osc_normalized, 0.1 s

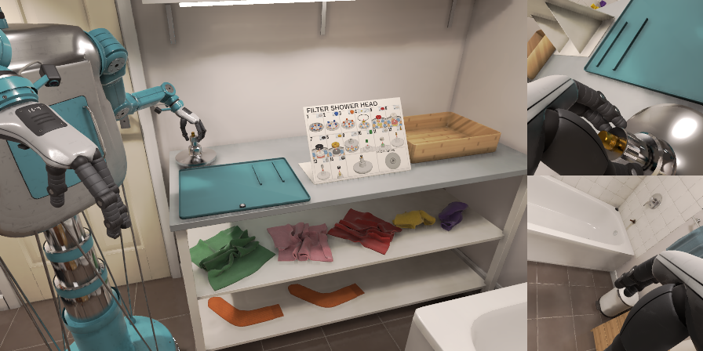R 524 -216 1229, 0 0 -100, 100 0 0, 96, tips 15 -12 123, 21 106 124, 4 106 125. L -60 665 906, 1 0 -100, -96 -28 -1, 39, tips 16 -20 124, 24 -74 125, 6 -74 125. Base. Camera 898 -427 1465, -43 77 -47, 88 48 -3

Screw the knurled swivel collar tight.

[0.000, 0.000, 0.000, 0.000, 0.000, 0.000, -1.00, 0.000, 0.000, 0.000, 0.000, 0.000, 0.000, 0.000, 0.000, 0.000, 0.002, 0.003, 0.016, 0.000, 0.007, 0.278, 0.20, -0.002, -0.007, 0.000, 0.000, 0.011, 0.000, 0.000, 0.008, 0.000, 0.000, 0.000, 0.000]
